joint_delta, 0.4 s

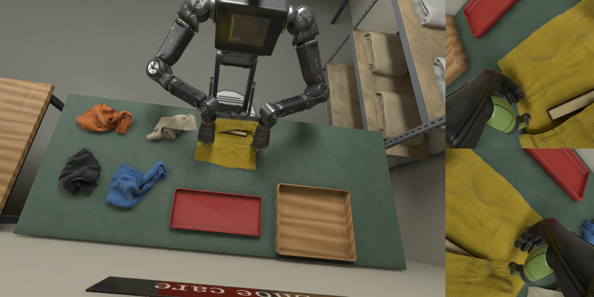R joints 59 31 -67 97 48 -90 58, 491 -111 35, -32 -1 -95, 95 0 -32, 29, tips 15 25 124, 21 69 126, 4 69 126, -12 68 121, -28 70 109. L joints 55 29 -61 98 45 -93 57, 488 105 37, -31 -1 -95, -95 -1 31, 28, tips 15 -25 124, 21 -68 125, 4 -68 125, -12 -69 121, -28 -70 109. Torso joints 457. Base. Camera 899 -91 1005, -34 4 -94, -9 99 8

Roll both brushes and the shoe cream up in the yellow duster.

R524492514486519481486499t500501500i500500500m500500500r500500500l500500500 L525491513487518480488499t500500500i500500500m500500500r500500500l500500500 B500500500
